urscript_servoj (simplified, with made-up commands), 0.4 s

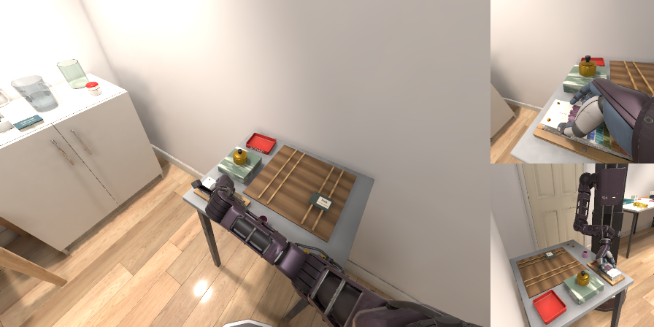R joints 25 8 -45 91 -19 -68 110, 571 19 825, 50 48 -72, 70 -71 1, 26, tips 13 12 104, 12 65 105, 5 37 56, -8 35 50, -18 34 45. Torso joints 666. Base. Head -10 47. Camera 130 -15 1388, 68 -12 -73, -17 -99 0
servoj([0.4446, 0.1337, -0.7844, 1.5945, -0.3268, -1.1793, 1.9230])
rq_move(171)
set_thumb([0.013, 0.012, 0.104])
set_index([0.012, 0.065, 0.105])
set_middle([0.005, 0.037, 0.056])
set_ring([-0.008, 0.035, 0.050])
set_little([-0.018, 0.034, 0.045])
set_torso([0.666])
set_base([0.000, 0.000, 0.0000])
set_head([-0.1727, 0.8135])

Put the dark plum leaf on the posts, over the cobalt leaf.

servoj([0.4411, 0.1307, -0.7855, 1.5837, -0.3338, -1.1692, 1.9285])
rq_move(220)
set_thumb([0.013, 0.019, 0.103])
set_index([0.013, 0.058, 0.104])
set_middle([0.005, 0.037, 0.055])
set_ring([-0.008, 0.035, 0.049])
set_base([0.000, 0.000, -0.0002])
